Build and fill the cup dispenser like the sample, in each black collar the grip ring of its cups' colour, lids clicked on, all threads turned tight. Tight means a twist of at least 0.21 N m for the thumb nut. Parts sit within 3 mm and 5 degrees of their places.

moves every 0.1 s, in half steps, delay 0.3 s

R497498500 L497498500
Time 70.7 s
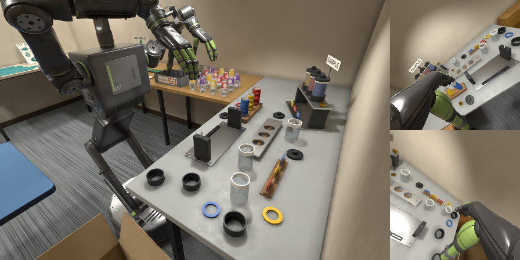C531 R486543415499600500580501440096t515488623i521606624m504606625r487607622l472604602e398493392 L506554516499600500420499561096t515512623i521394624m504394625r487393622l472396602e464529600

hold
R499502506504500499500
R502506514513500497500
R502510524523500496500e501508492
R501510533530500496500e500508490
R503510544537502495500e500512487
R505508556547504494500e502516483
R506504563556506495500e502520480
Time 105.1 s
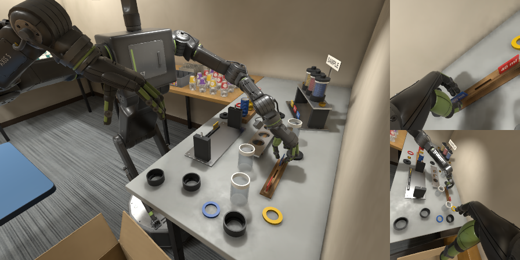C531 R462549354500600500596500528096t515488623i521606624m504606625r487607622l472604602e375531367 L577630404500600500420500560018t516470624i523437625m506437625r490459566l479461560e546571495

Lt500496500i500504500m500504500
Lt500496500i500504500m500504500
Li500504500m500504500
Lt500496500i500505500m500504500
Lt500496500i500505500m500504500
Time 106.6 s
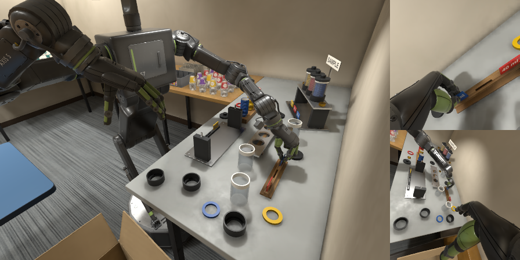C531 R462549354500600500596500528096t515488623i521606624m504606625r487607622l472604602e375531367 L578630403500600500420500560000t515458623i523447625m506447625r490459561l479460556e546571495

L498488501r500499497l500500498
L498472501
L501456502
L500446503m497528479r499499499l500499499e513474500
L500428503
L500408503
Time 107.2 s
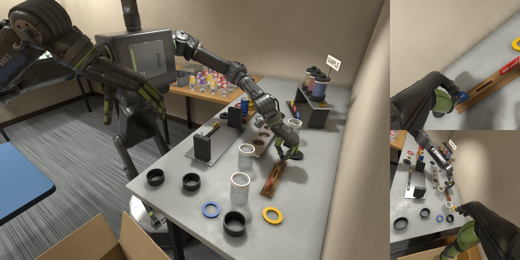C531 R462549354500600500596500528096t515488623i521606624m504606625r487607622l472604602e375531367 L578626403500600500420500560000t515458623i523447625m506447625r490459557l479459552e547569495

L500402503
L498414501
L500440503
L500472503
hold
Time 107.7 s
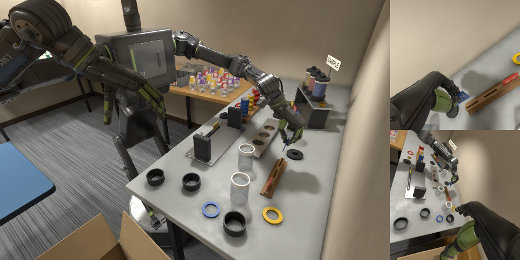C531 R462549354500600500596500528096t515488623i521606624m504606625r487607622l472604602e375531367 L578605403500600500420500560000t515458623i523447625m506447625r490458556l478458552e551560496

hold
B500500501
B498503509
B493509525
B488515542
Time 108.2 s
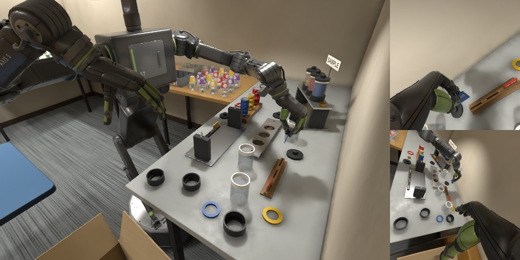C531 R462549354500600500596500528096t515488623i521606624m504606625r487607622l472604602e375531367 L578599403500600500420500560000t515458623i523447625m506447625r490458556l478458552e551558496

L503498513498500501500 B484520556
B481522563
B480523566
B482522564
B484520558
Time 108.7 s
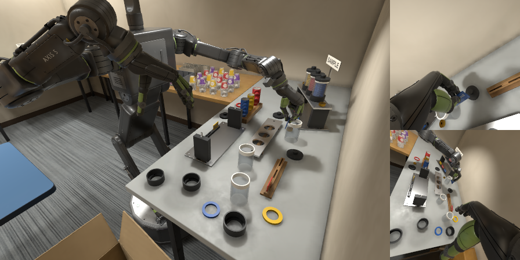C531 R481549368500600500591500541096t515488623i521606624m504606625r487607622l472604602e390531369 L590600434500600500412500548000t515458623i523447625m506447625r490458556l478458552e550559517

L499498496 B487515545
B491510530
hold
Lt509451460r500499499l500500499
hold
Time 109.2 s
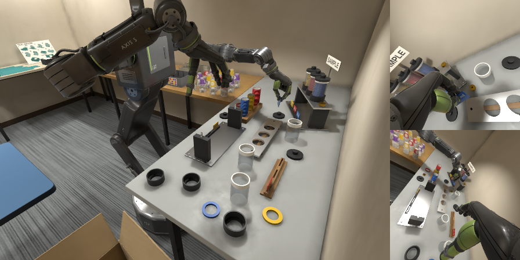C531 R507548397500600500580500560096t515488623i521606624m504606625r487607622l472604602e421531378 L598600484500600499404500528000t515458623i523447625m506447625r490458556l478458552e540559560

hold
hold
hold
hold
hold
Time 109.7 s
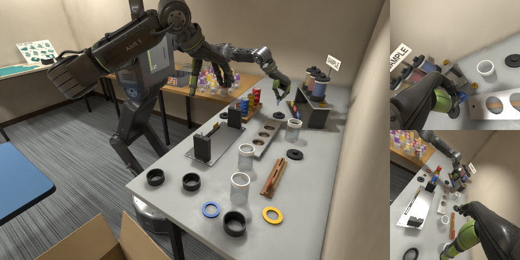C531 R506549395500600500580500560096t515488623i521606624m504606625r487607622l472604602e420531378 L598600482500600500404500528000t515458623i523447625m506447625r490457556l478458551e540558560

hold
hold
L473500483499502498500
L445502465499506498500
L424504452499508498500
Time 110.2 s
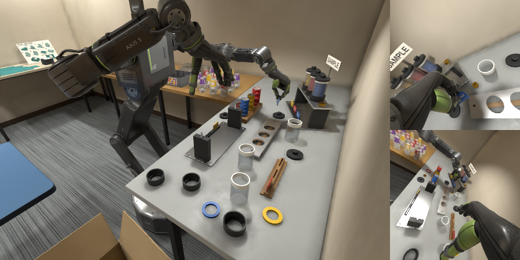C531 R506549396500600500580500560096t515488623i521606624m504606625r487607622l472604602e421531378 L598600483500600500404500528000t515458623i523447625m506447625r490457556l478458551e540559560

L416502445499508498500
L409506443499510498500
L404506444500510497500e494514468
L404506447500510497500e493512464
L401508447497510497500e491516461
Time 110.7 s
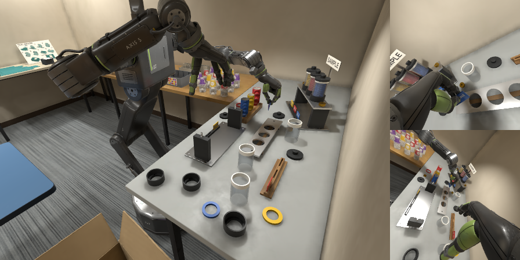C531 R506549396500600500580500560096t515488623i521606624m504606625r487607622l472604602e420531378 L579601470502600498406502535000t515458623i523447625m506447625r490457556l478458551e539563555

L399510451497510497500
L399512457499510498500
L400510461499510498500
L398512465499510498500
L393516472499510498500e480520457
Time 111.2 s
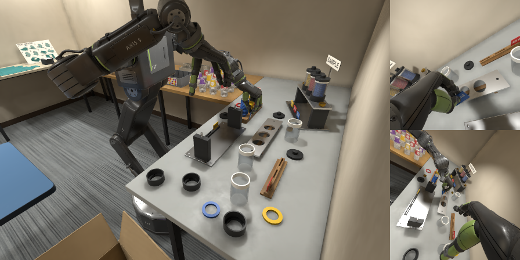C531 R506549396500600500580500560096t515488623i521606624m504606625r487607622l472604602e421531378 L555603457504600497409505542000t515458623i523447625m506447625r490457556l478458551e537567547

L393518477500510497500
L393518484500510497500t509451461i492531480m497529478
L390520490499510498500
L391522494499510498500
L394524494500510497500e465524458
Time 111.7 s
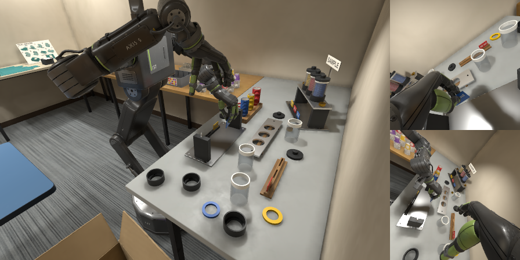C531 R506549396500600500580500560096t515488623i521606624m504606625r487607622l472604602e421531378 L527608448506600496414508550000t515458623i523447625m506447625r490457556l478458551e532573535

L411528496500508497500e468520464
L429536496499506498500e468522474
L460544499499504498500
L484544503
L498528504
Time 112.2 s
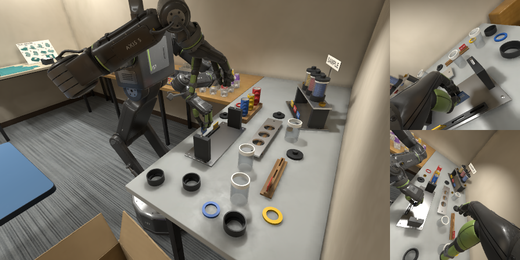C531 R506549396500600500580500560096t515488623i521606624m504606625r487607622l472604602e421531378 L499616445508599494419510558000t515458623i524447625m506447625r490457556l478458551e521581524

L500510503
hold
hold
hold
hold
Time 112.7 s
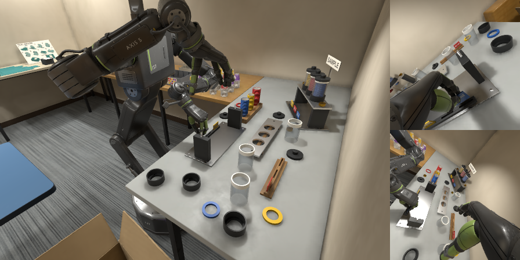C531 R507549396500600500580500560096t515488623i521606624m504606625r487607622l472604602e421531378 L497623445509599494419511558000t515458623i524447625m506447625r490457556l478458551e519584524

hold
hold
hold
hold
L500498503
Lt508451462
hold
L500498503
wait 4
L496500501506502492500
L492502499513504484500e480502473
L487504497514504483500e469512472
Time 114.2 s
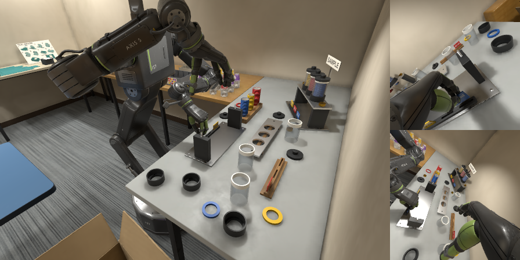C531 R506549396500600500580500560096t515488623i521606624m504606625r487607622l472604602e421531378 L497623445509599494419511558000t515458623i524447625m506447625r490457556l478458551e519584525

L487506497514502483500e467518476
L492506499509502490500e474516488
L496506501
L498504504e493510504
L498502507
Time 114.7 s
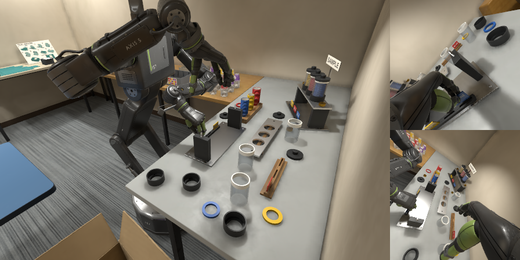C531 R506549395500600500580500560096t515488623i521606624m504606625r487607622l472604602e421531378 L495624444522597505423514562000t515458623i524447625m506447625r490457556l478458551e513587519

L497500505
L497500503
L498502501496500501500
L501502502493500504500
L502502506491500508500
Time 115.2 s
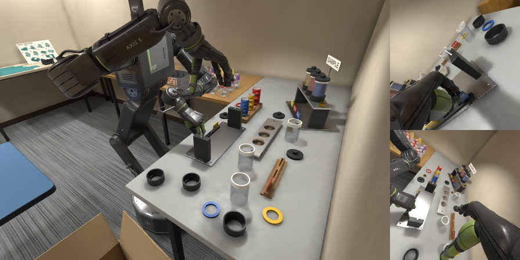C531 R506549396500600500580500560096t515488623i521606624m504606625r487607622l472604602e421531378 L495625445522597505423514562000t515458623i524447625m506447625r490457556l478458551e512589520

L504502507488500510500
L505504509483500511500
L505506509483500511500
L504508507488500510500
L501508504494500505500
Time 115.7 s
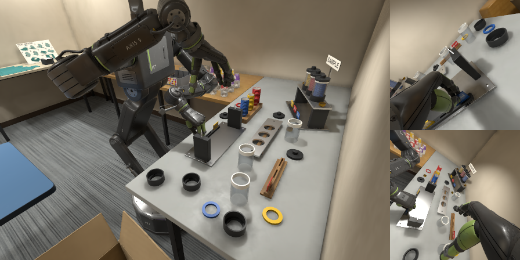C531 R506549396500600500580500560096t515488623i521606624m504606625r487607622l472604602e421531378 L495626445516599497422514561000t515458623i524447625m506447625r490457556l478458551e513590524

L500504503
L500504503t508452463m497529477
hold
hold
hold
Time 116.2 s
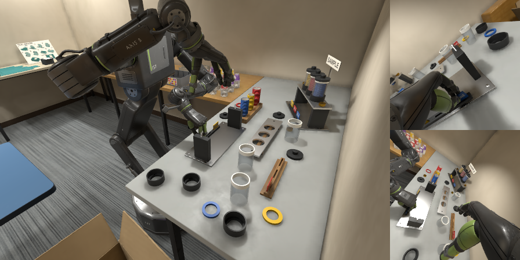C531 R506549396500600500580500560096t515488623i521606624m504606625r487607622l472604602e421531378 L496629446510599490421514560000t515458623i524447625m506447625r490457556l478458551e514592530

Rr500499500
Ri501500500m501500500r500480501l501492504
Ri502500500m502500500r501448487l503463506
Rr502437457l507439486
Ri502500500r502457447l507445457
Rr502485460l505473453
